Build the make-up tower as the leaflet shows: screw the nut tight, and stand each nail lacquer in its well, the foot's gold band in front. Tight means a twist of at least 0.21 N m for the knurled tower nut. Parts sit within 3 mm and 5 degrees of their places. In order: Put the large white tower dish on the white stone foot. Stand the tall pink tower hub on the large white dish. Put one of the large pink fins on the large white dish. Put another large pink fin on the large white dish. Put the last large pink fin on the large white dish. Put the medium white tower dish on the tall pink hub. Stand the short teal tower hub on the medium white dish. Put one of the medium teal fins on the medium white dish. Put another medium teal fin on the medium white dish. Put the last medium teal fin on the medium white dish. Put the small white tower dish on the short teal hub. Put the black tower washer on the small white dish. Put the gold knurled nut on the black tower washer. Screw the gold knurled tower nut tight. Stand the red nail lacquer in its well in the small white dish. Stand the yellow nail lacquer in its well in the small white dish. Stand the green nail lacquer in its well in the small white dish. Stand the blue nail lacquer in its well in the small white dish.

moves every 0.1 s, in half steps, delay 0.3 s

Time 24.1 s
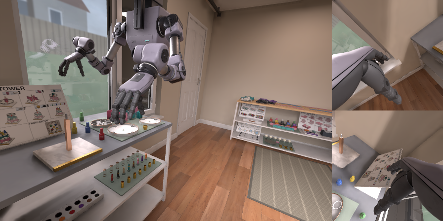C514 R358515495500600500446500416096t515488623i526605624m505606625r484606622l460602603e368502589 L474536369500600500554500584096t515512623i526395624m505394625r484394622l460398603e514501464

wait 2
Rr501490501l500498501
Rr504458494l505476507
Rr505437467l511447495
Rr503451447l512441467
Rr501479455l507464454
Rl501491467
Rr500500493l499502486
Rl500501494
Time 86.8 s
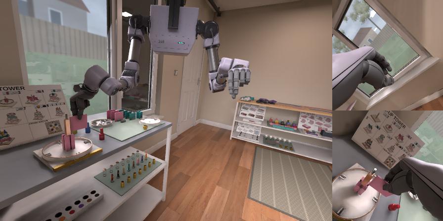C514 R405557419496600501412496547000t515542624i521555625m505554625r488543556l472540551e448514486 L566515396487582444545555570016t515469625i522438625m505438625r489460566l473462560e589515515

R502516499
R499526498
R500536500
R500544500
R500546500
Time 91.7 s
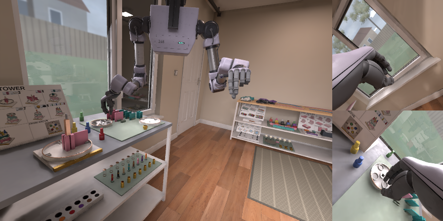C514 R416568488508599513412501548019t515530625i522564625m505563625r489540566l473538559e455513549 L566515396487582444545555570016t515469625i522438625m505438625r489460566l473462560e589515515

R518506606505500494500
R515506603505500494500
R515506598506500495500
R511504576505500496500
R509502553503502498500
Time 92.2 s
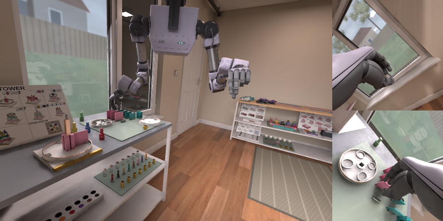C514 R421570516513597519413503549019t515530625i522564625m505563625r489540566l473538559e458500571 L566515396487582444545555570016t515469625i522438625m505438625r489460566l473462560e589515515

R504500529
hold
hold
hold
hold
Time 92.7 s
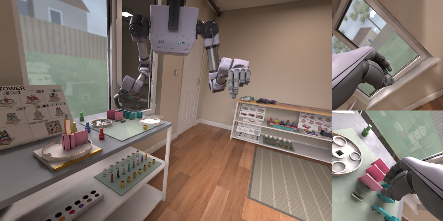C514 R423570529515597521413503550019t515530625i522564625m505563625r489540566l473538559e459492579 L566515396487582444545555570016t515469625i522438625m505438625r489460566l473462560e589515515

R498516501500494500500
R498530501500490500500
R500536500500490500500
R500534500
R500532500
R498528501
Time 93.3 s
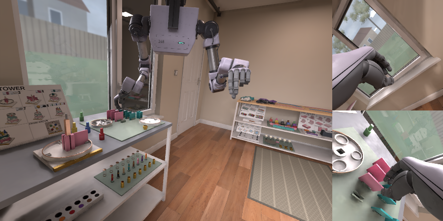C514 R422574529514597522411503546019t515530625i522564625m505563625r489540566l473538559e459493578 L566515396487582444545555570016t515469625i522438625m505438625r489460566l473462560e589515515

R500516500
R500506500
hold
Rt500503500i500498500m500498500
Rt500506500i499495500m500495500
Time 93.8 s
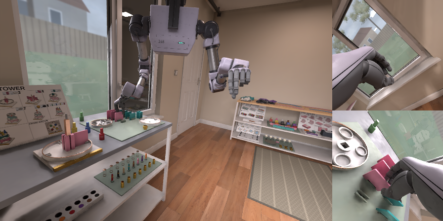C514 R422581529514597522411503545019t515530625i522564625m505563625r489540566l473538559e459495577 L566515396487582444545555570016t515469625i522438625m505438625r489460566l473462560e589515515

Ri499494500m500495500
Rt500505500i499494500m500495500
Rt500505500i499494500m500495500
Rt500505500i499494500m500495500
Rt500506500i499494500m500495500
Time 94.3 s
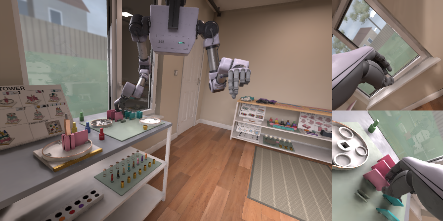C514 R422581529514597522411503545007t515536625i521558626m505558625r489540566l473538559e459495577 L566515396487582444545555570016t515469625i522438625m505438625r489460566l473462560e589515515

Rt501507497i500495498m500498498r500500499
R500498500t502519492i499490495m500493495r500500497l500500498
R500484500t504529485i499485492m500489492
R500466500t504530485i499483492m500488493r500500497l500500497
R500458500m500487494r500500497
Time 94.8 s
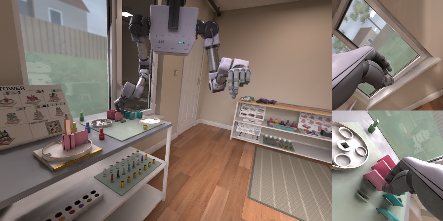C514 R422580529514597522411503545000t515539624i521554626m505553624r489540565l473538559e459495577 L566515396487582444545555570016t515469625i522438625m505438625r489460566l473462560e589515515

R500460500t504528486r500500497l500500498
R500476500m500487493r500500497l500500498
Rr500501497l500500498
hold
Rr500501498l500501498
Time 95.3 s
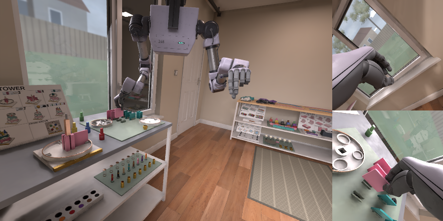C514 R422572529514597522411503545000t514541624i521554626m505553625r489540560l473538555e460492579 L566515396487582444545555570016t515469625i522438625m505438625r489460566l473462560e589515515

R499500496500498497500
R494498482501490492500i499482492r500501498l500501498
R486496468503480483500
R482494459504472478500
R481494454504470475500l500501499
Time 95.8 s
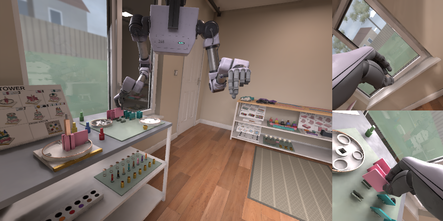C514 R422572528516596523410505542000t514541624i521554625m505553625r488542557l473539552e458493579 L566515396487582444545555570016t515469625i522438625m505438625r489460566l473462560e589515515

R483494453504470475500
R482494451504470475500
R481494454505470476500
R481494454505470476500
R483494453504470475500
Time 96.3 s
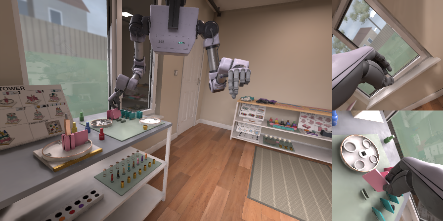C514 R418570517528590532405524519000t514541624i521554626m505553625r488542556l472540551e443497574 L566515396487582444545555570016t515469625i522438625m505438625r489460566l473462560e589515515

R483494453502470476500
R483496453501470477500
R485496452501470477500
R484494450502468479500
R484494450500468480500
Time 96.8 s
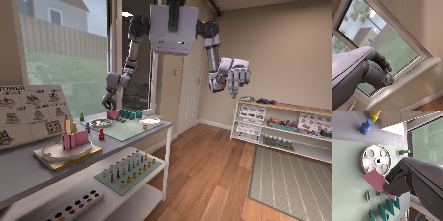C514 R414569505536582544410543494000t514541624i521554626m505553625r488542556l472540551e426500566 L566515396487582444545555570016t515469625i522438625m505438625r489460566l473462560e589515515

R485494452499468478500
R483494453499468478500
R482494451497468480500
R484494450497468480500
R485494452496468481500
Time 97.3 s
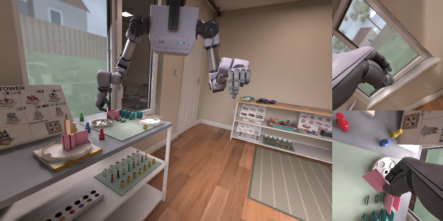C514 R410567493537575555425559470000t514541624i521554626m505553625r488542556l472540551e413500556 L566515396487582444545555570016t515469625i522438625m505438625r489460566l473462560e589515515

R485494449495466479500
R485494449494466482500
R484494450493468483500
R485494452493468483500
R484492450493466483500
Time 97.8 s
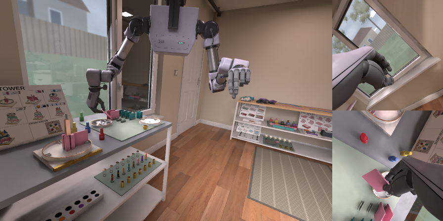C514 R405565481532570563449569449000t514541624i521554626m505553625r488542556l472540551e404500544 L566515396487582444545555570016t515469625i522438625m505438625r489460566l473462560e589515515

R484492447490466483500
R485492449488466484500
R484492450488466484500
R485492449489466485500
R484492447488466487500
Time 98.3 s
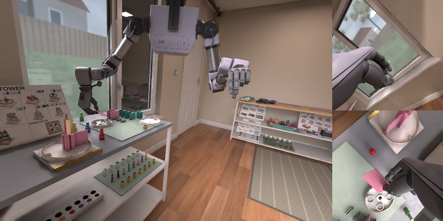C514 R401564468523571566477570433000t514541624i521554626m505553625r488542556l472540551e400500534 L566515396487582444545555570016t515469625i522438625m505438625r489460566l473462560e589515515

R485492449485466486500
R485492452483468487500
R484490450483468487500
R482490449483468490500
R484490450483468490500
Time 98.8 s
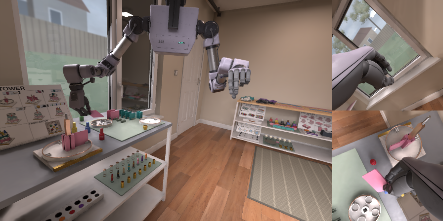C514 R397562455513576563508563423000t514541624i521554626m505553625r488542556l472540551e398501523 L566515396487582444545555570016t515469625i522438625m505438625r489460566l473462560e589515515

R484492450480468490500
R484492450479468491500
R482490451478468494500
R482490451478470494500
R484490450477470492500
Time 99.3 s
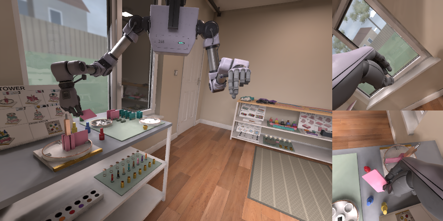C514 R392560441503585552537548420000t514541624i521554626m505553625r488542556l472540551e397500513 L566515396487582444545555570016t515469625i522438625m505438625r489460566l473462560e589515515

R484492450476472495500
R484492450475472496500
R483492453473472497500
R480490453472472498500t505528486i498481491m500488493r500501500
R481492454472472498500
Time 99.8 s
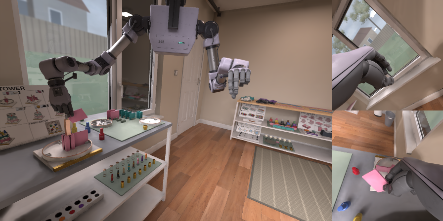C514 R387558428496594534559529425000t514541624i521554626m505553625r488542556l472540551e396499505 L566515396487582444545555570016t515469625i522438625m505438625r489460566l473462560e589515515

R483492453472474498500
R483492453470476500500
R483492453470476502500
R484494455470476502500
R487494452470476500500
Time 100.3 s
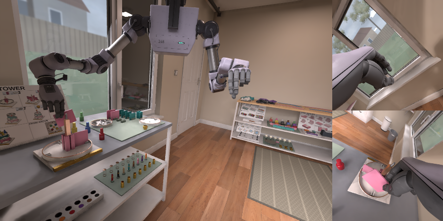C514 R383556415493599507577510437000t515541624i521554625m505553625r488543556l472540551e395496498 L566515396487582444545555570016t515469625i522438625m505438625r489460566l473462560e589515515

R494496450471478501500
R514504445477482502500
R539512445483486500500
R549516452490492500500
R542514467
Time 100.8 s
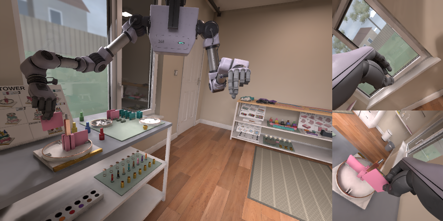C514 R381555401492598481588498452000t515541624i521554625m505553625r488543556l472540551e397495490 L566515396487582444545555570016t515469625i522438625m505438625r489460566l473462560e589515515

R525508484
hold
hold
R500500500
R500502500
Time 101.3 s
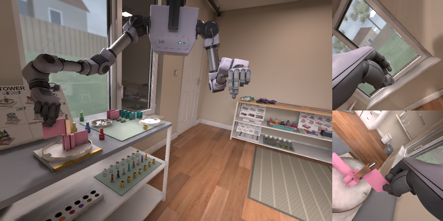C514 R389558393493597476589495456000t515541624i521554625m505553625r488543556l472540551e404497484 L566515396487582444545555570016t515469625i522438625m505438625r489460566l473462560e589515515

R496506501
R493512500497500500500
R494516499
R498518501
R500524500
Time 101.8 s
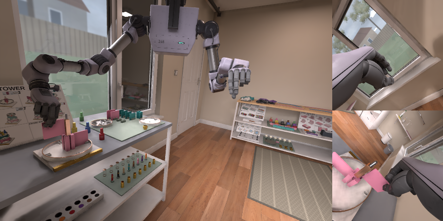C514 R389559393493597476589495456000t515541624i521554625m505553625r488543556l472540551e404497483 L566515396487582444545555570016t515469625i522438625m505438625r489460566l473462560e589515515

R500532500m500489494
R500542500
R500546500
R501542502
R501536502
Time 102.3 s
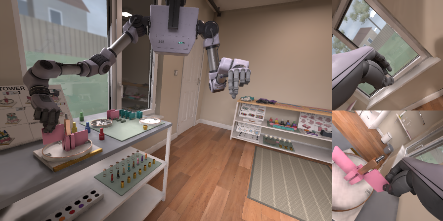C514 R388566393494597475589495456000t515541624i521554625m505553625r488543556l472540551e406497480 L566515396487582444545555570016t515469625i522438625m505438625r489460566l473462560e589515515

R501528502
R500524500
R500522500
R500518500
R500510500
